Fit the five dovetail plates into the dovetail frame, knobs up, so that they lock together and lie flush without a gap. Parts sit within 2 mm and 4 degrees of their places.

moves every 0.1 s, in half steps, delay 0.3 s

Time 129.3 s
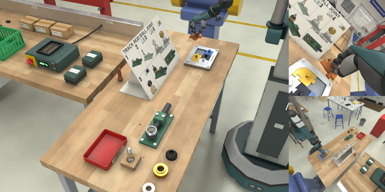C542 R568700611489599502408490537004t515535624i524550625m507556626e648578585

B544500500
B540500500
B536500501
B532500501
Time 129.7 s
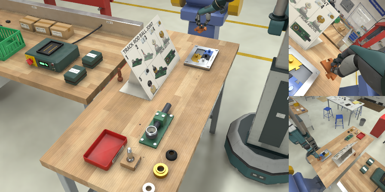C542 R578700631489599501408490537004t515535624i524550625m507556626e658578605

B528500500
B523500500
B519500500
B514500500
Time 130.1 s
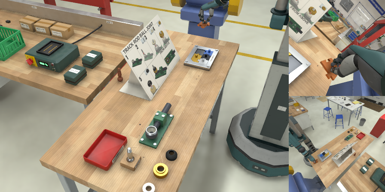C542 R585700644489599501408490537004t515535624i524550625m507556626e665578619

B510500500
hold
B501500505
B500500519
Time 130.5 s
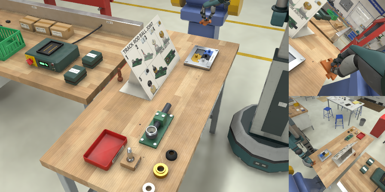C542 R589700652489599501408490537004t515535624i524550625m507556626e669578627

B500500537
R499496497 B500500553
B500500562
B500500564
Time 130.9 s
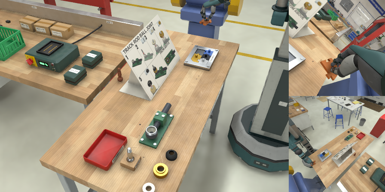C542 R588700650489599501407490535004t515535624i524550625m507556626e669578627

B500500560
R502498501 B500500549
B500500533
R502498501 B500500514
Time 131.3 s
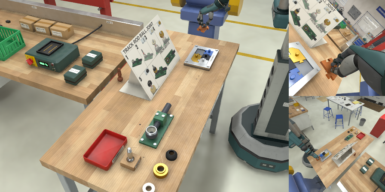C542 R580700627489599499402490519004t515535624i524550625m507556626e664578617

R503498503
hold
hold
hold
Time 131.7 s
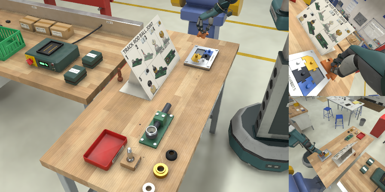C542 R577700612489599498401490509004t515535624i524550625m507556626e662578611

R500538496497502501500i499498499m499491495
R499578493496502500500
R495596491496504500500
R495590491
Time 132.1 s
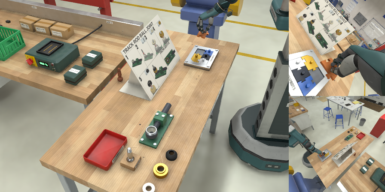C542 R578700613489599498401490509004t515535624i524550625m507556626e662578612

R500570494497502501500
R503550497
R503532499
R501518498
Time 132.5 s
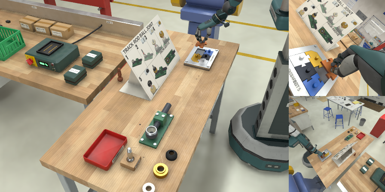C542 R577718611489599496401490511004t515535624i524550625m507556625e652590612

R501506498
hold
hold
hold
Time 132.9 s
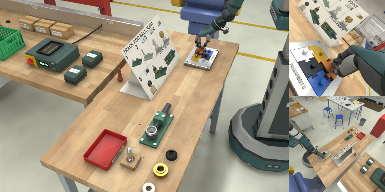C542 R577726611489599495401490512004t515535624i524550625m507556625e648597612

hold
R500500500501498498500
R497504501501498496500
R499504502
R501502503
R499500502
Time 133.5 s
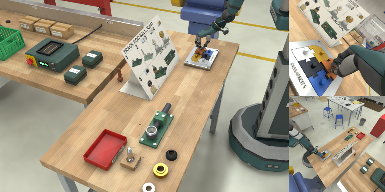C542 R577727611489599495401490512004t515535624i524550625m507556625e647597612

R498500499
hold
R501500496500498500500
R503500499
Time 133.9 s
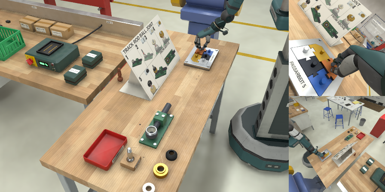C542 R577728611491599496401491511004t515535624i524550625m507556625e647598612

R504500500
R502502501500500500500
R499504502
R499506502
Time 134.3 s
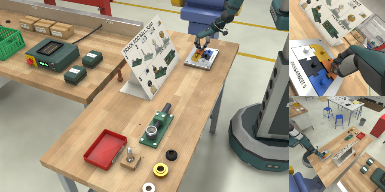C542 R576728611491599496401491511004t515535624i524550625m507556625e647598612

R500506500
hold
hold
R502498501
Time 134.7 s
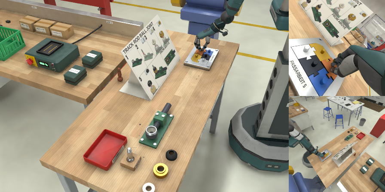C542 R576729611491600496401491511004t515534624i524550625m507556625e646599612

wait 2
R500500500t500505499i500499500m499496498
Rt500499500i500499500m500499500
Rt500498500i500502500m500502500
Rt500496500i501507501m501504500
Rt500494500i501511501m500507500
Ri500513500m500507500
